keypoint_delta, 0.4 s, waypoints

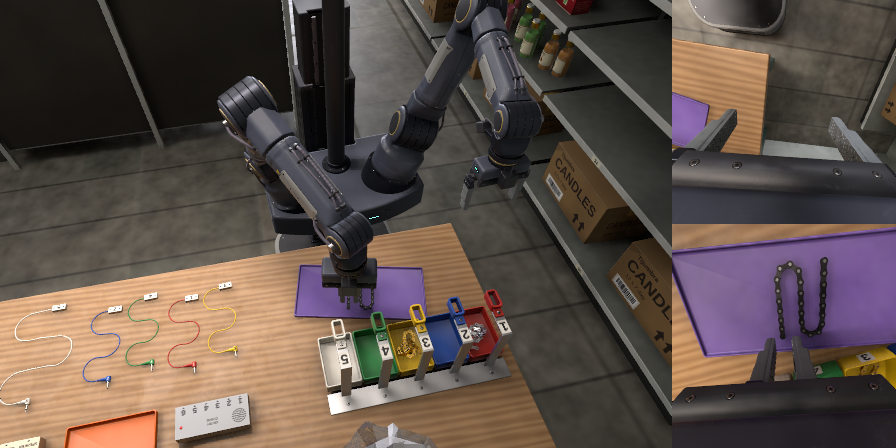R 15 886 509, 0 100 0, 100 0 -4, 18. L 338 782 703, 0 100 0, 97 0 26, 110. Camera 937, -1 78 63, 100 2 0

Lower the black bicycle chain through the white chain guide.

R499534500499499500499499499 L500500500
